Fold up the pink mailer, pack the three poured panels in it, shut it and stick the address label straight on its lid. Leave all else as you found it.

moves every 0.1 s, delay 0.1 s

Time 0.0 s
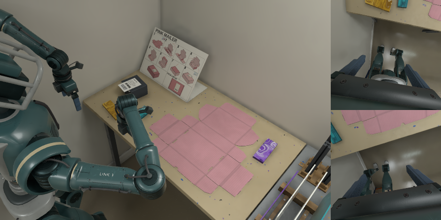C546 R471719420499600500566500425110e494675350 L405700458499600500566500425110e344605476

hold
B500499500
B501496500
B502492501
B503488501
B504484501
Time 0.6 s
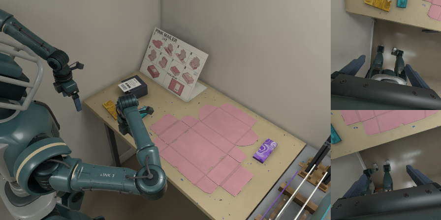C546 R473719418499600500566500425110e497675348 L407700457499600500566500425110e346605474

B505480502
B506477502
B507474502
B507471503
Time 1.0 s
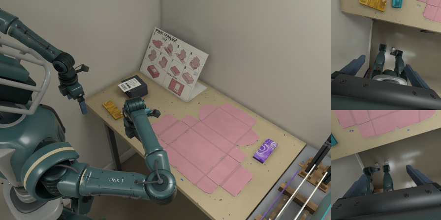C546 R481719414499600500567500426110e506675343 L415700452499600500567500425110e354605468

B508469503
B508467503
B509465503
B509463503
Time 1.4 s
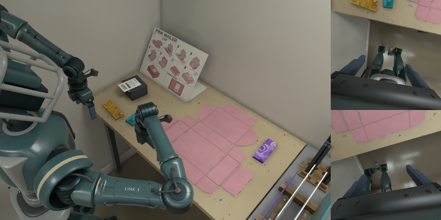C546 R493719406499600500568500426110e518675336 L426700444499600500567500426110e366605460

B509463503
B510463503
B510463503
B509463503
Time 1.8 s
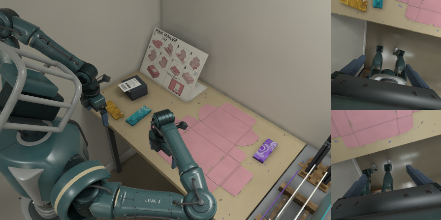C546 R505719399499600500568500427110e529675330 L438700436499600500568500427110e376605452

B509464503
B509465503
B508467503
B508469503
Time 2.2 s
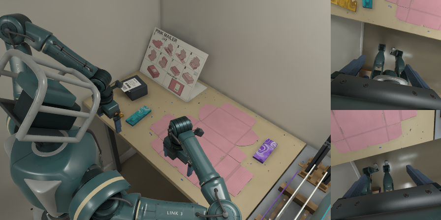C546 R520719390499600500569500428110e547675320 L453700426499600500569500427110e392605441

B507471503
B506474502
B506478502
B505482502
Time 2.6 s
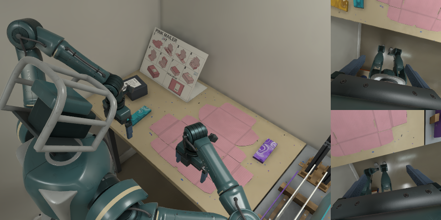C546 R531719384499600500569500428110e557675315 L463700420499600500569501428110e402605434

B504485501
B503488501
B502492501
hold
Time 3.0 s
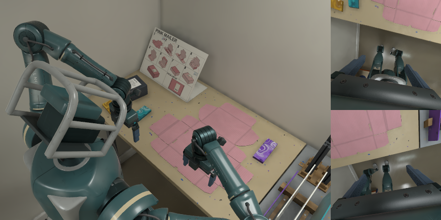C546 R536719381499600500570500428110e562675313 L468700417499600500570501428110e406605432

hold
hold
R500503500e500503500 L500503500e500503500
R501510500e500510500 L501510500e500510500
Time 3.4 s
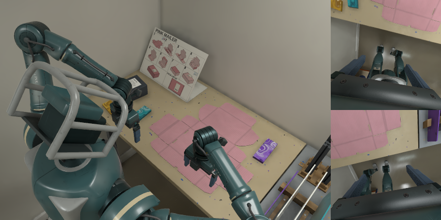C546 R536719381499600500570500428110e562676312 L468700416499600500570500428110e406605431

R500518500e500518500 L500518500e500517500
R500523500e500522500 L500523500e502521500
R500525500e500523499 L500525500e503521501
R500523500e500521499 L500523500e502520501
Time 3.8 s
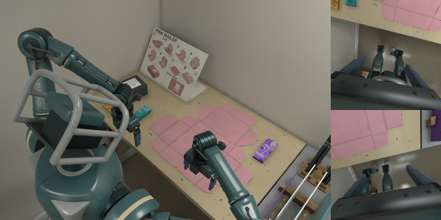C546 R536728381499600500570500428110e562685312 L469709416499600500570500428110e407614431

R500520500e500519500 L500520500e500520500
R500519500e500520500 L499519500e499520500
R500518500e500519500 L500518500e498520500
R500513500e500516501 L500513500e496519499
